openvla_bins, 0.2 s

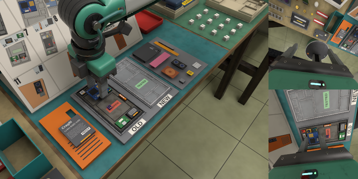R -95 -4 561, 0 64 77, 72 53 -44, 37. L -197 113 207, -1 64 77, 49 -66 56, 110. Camera 467, 1 -64 -77

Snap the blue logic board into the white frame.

149 111 141 128 128 128 80 128 128 128 128 128 128 255
